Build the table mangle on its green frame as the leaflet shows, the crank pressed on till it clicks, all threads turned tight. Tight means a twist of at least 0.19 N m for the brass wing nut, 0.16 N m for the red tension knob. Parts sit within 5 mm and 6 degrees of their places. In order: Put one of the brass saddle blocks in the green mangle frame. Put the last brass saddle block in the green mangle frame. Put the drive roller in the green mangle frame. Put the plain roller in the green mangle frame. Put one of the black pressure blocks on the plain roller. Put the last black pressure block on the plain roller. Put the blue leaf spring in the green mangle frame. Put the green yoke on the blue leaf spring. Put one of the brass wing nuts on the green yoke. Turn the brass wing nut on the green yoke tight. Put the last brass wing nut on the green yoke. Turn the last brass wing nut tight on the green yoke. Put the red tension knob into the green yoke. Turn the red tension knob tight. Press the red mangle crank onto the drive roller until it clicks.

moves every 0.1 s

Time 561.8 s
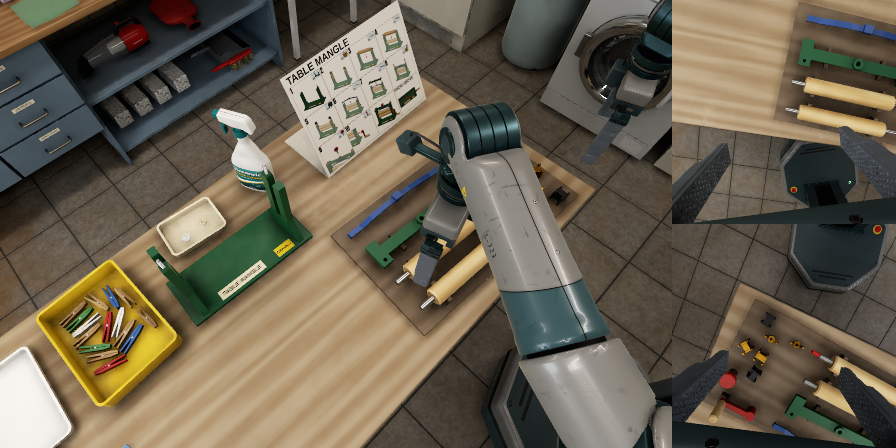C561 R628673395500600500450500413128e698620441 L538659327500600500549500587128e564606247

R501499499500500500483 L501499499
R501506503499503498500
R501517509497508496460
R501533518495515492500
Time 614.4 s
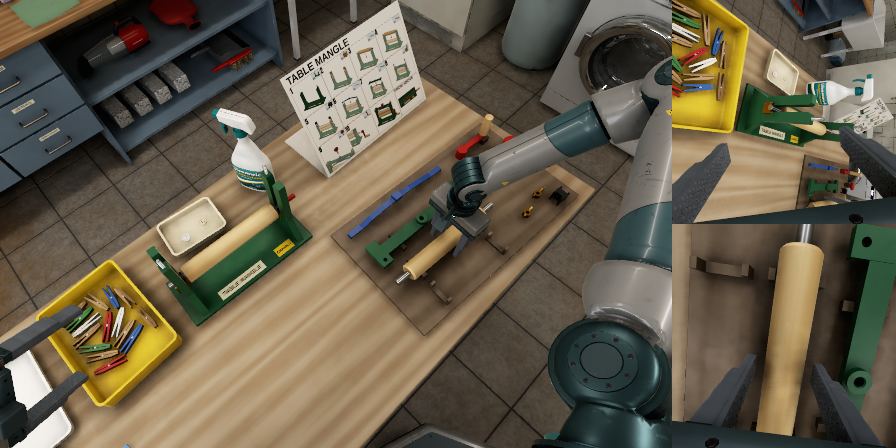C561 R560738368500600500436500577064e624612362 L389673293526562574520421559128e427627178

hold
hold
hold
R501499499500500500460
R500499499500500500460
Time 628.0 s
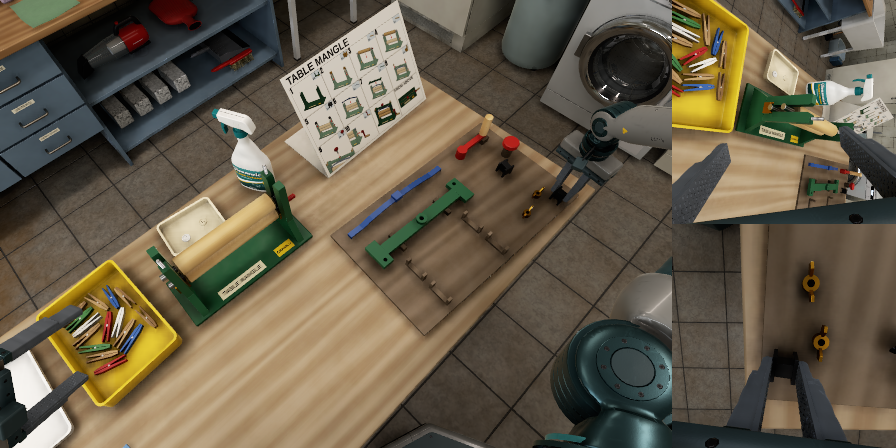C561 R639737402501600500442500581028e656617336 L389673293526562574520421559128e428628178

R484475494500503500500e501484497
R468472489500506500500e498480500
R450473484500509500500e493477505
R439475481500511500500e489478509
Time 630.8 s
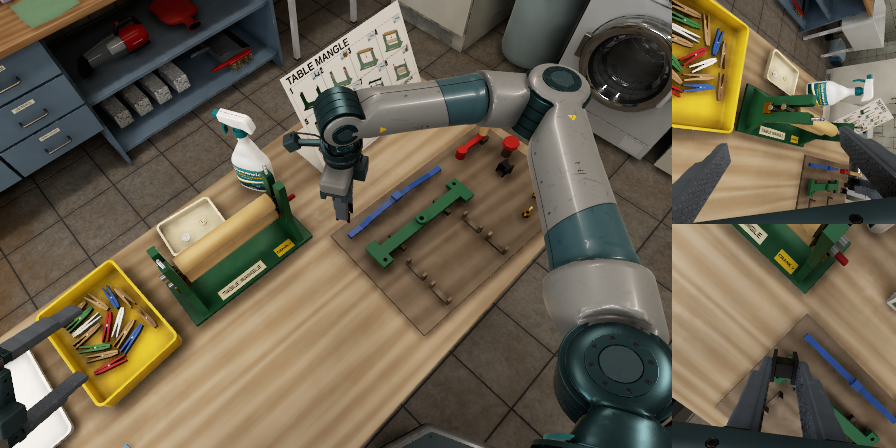C561 R496687363501600499527501596028e580628375 L389673293525562574520421559128e427627177

R432477478501513501500
R432477478501513501500
R432478478500513501500
R431478479500512500500
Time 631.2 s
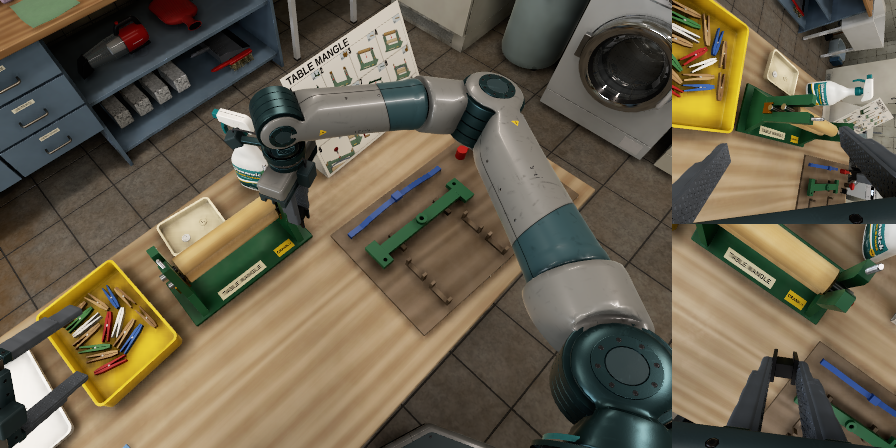C561 R473680357501600499541501591028e555630373 L389673293525562574520421559128e427627177

R432478478500512500500e427488481
R431478478501512501500e428482477
R431480479501512501500e431480473 Le501501507
R431483479501513501500
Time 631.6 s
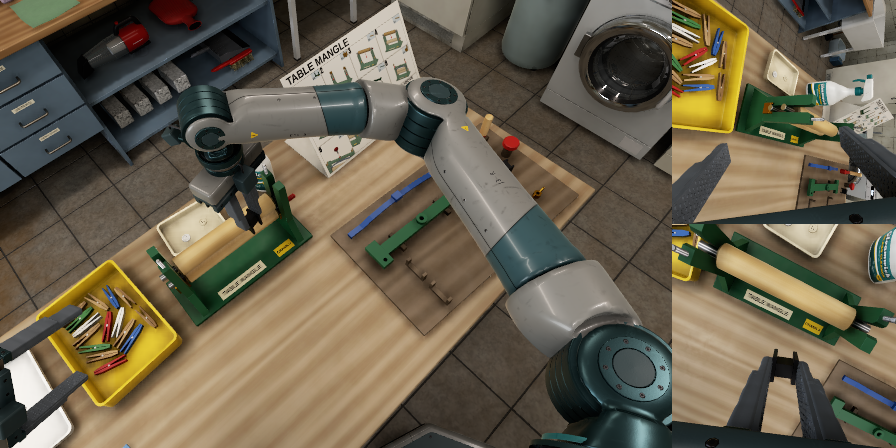C561 R451674351501600499553501585028e532626367 L388673293526562574520421559128e427627177

R431491479501513501500
R430498478501513501500
R430504478501513501500
R430508479501512501500
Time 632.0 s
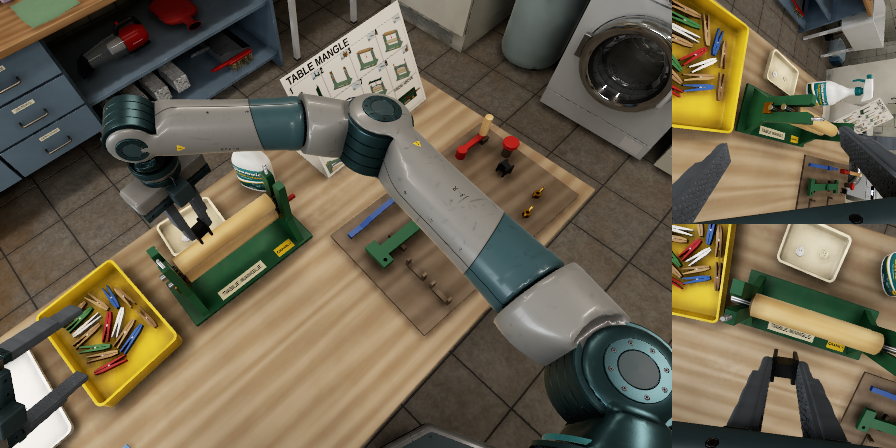C561 R428672345501600498565501576028e510623355 L389673293525562574520421559128e427627177

R434511480502512501500
R441515482502510501500
R459519487502508502500
R477523492
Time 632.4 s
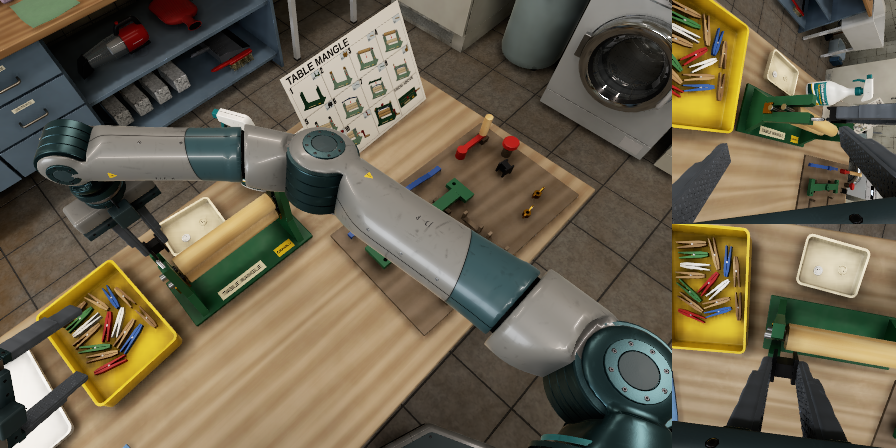C561 R407677339502600499574500567028e492622338 L388673293526562574520421558128e427627177

R492519498
hold
hold
hold
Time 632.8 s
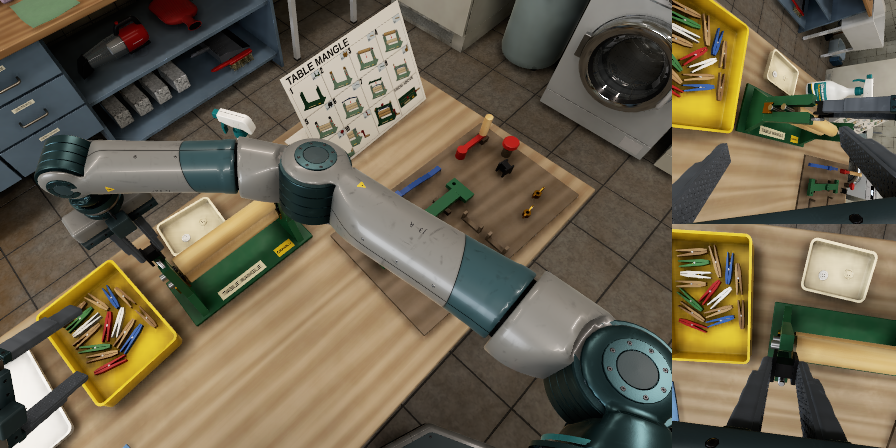C561 R405682339500600500575500566028e491624337 L389673293526562574520421559128e427627177

hold
hold
R502501498
R502504498
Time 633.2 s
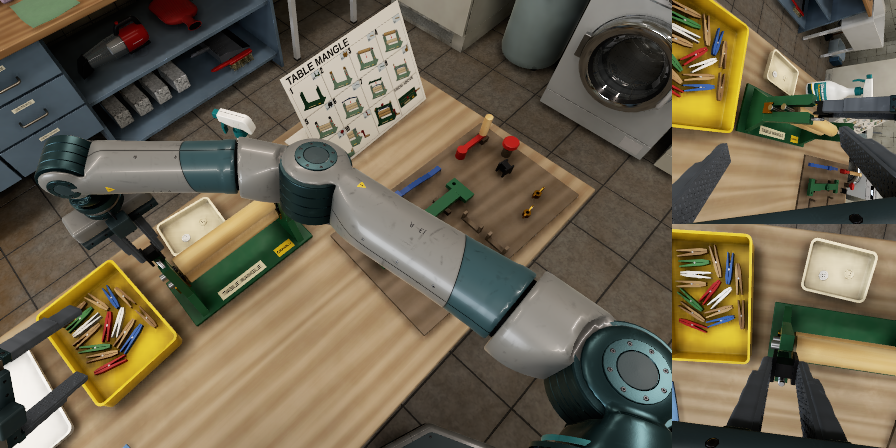C561 R405682338500600500575500566028e491624337 L389673293526562574520421558128e427627177

R502507498
R501508498
R501509498
R501509499
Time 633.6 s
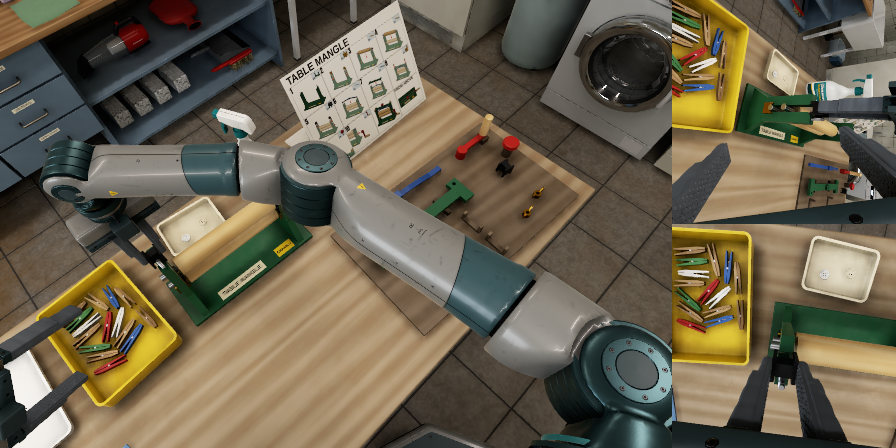C561 R405685338500600500575500566028e491626337 L389673293526562574520421558128e427627177

R502507499
hold
hold
hold
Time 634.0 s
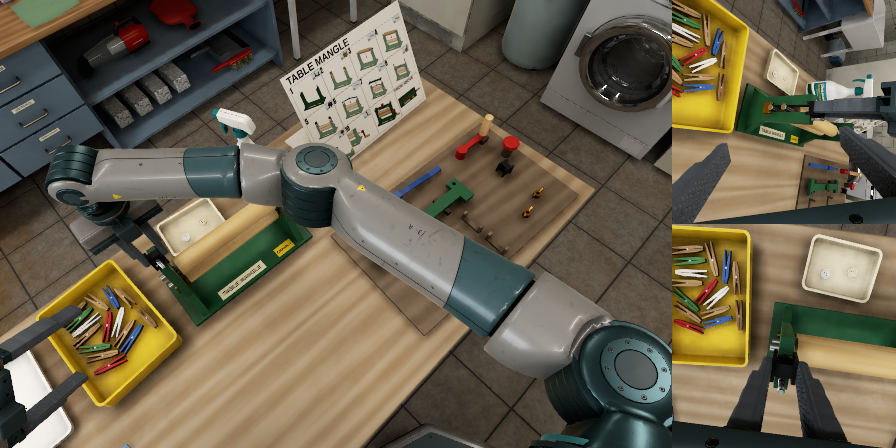C561 R405687339500600500575500566028e491627337 L389673293526562574520421558128e427627177

hold
hold
R501510498
R501522498
R501533498
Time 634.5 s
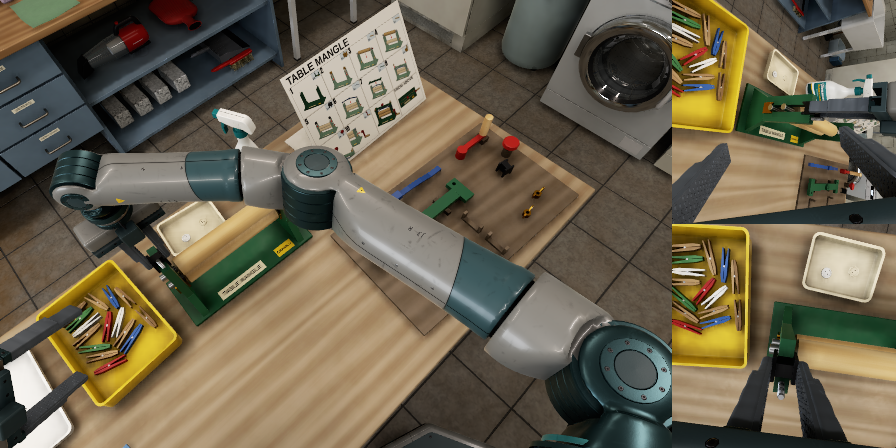C561 R405691338500600500575500566028e491628337 L389673293526562574520421558128e427627177

R501534499
R502528499
R501519498
R502510498
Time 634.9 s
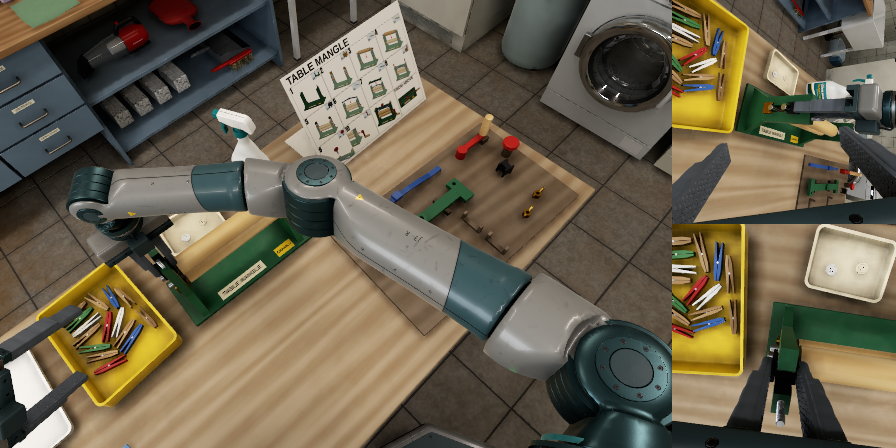C561 R405700338500600500575500566028e491633337 L389673293526562574520421559128e427627177

hold
hold
hold
R501499499500501500513
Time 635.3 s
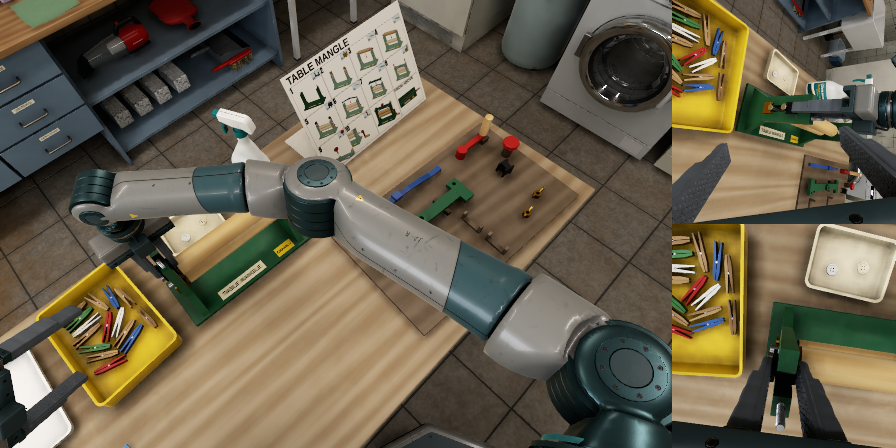C561 R405701338500600500575500566033e491634337 L389673293526562574520421558128e427627177

hold
hold
R502499499500500500500
R502496499
R502485499
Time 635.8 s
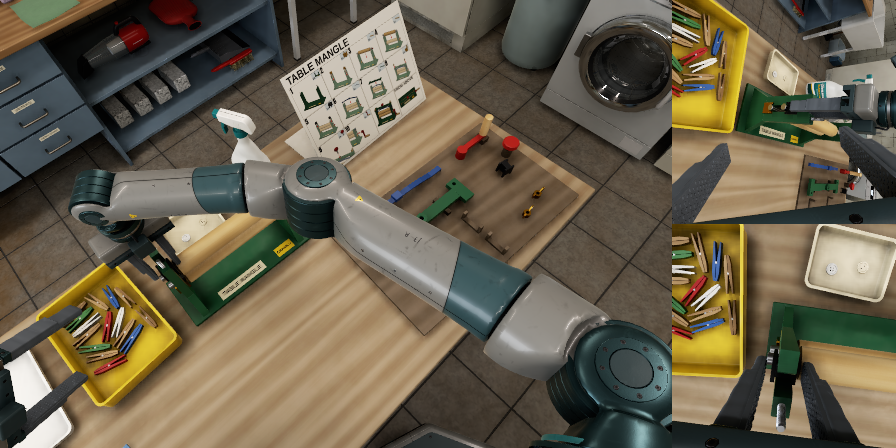C561 R405701338500600500575500566041e491634337 L389673293526562574520421558128e427627177

R504471500500499500500
R510456503500495500500
R520447506500491500503
R533445512500487500500
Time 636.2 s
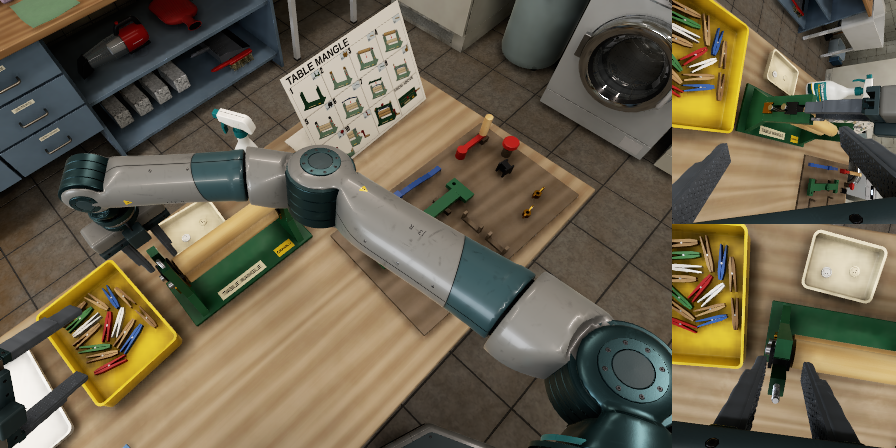C561 R407690339500600500573500569041e493629340 L388673293526562574520421558128e427627177

R545452518500484500504
R556470523500484499500
R572482533500485497497
R573502530499486498500
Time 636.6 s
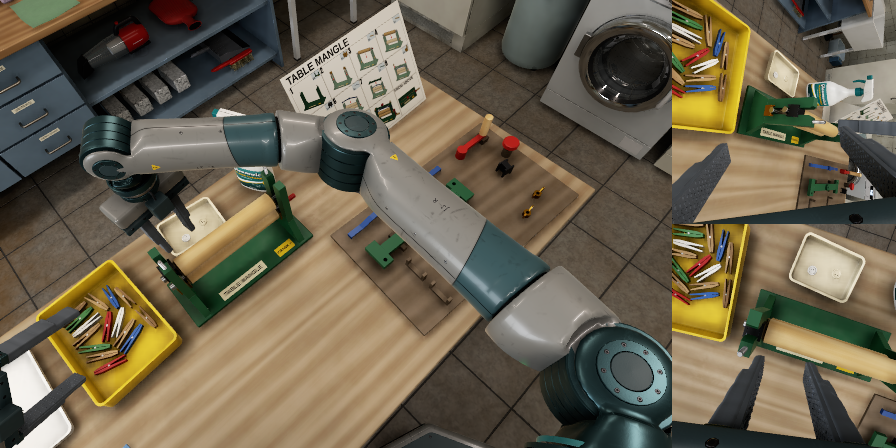C561 R422678346499600501560500580046e508625354 L388673292526562574520421558128e427627177

R570514530499487498500
R567519528499487498500
R566520527500487498500
R567519527500488499500
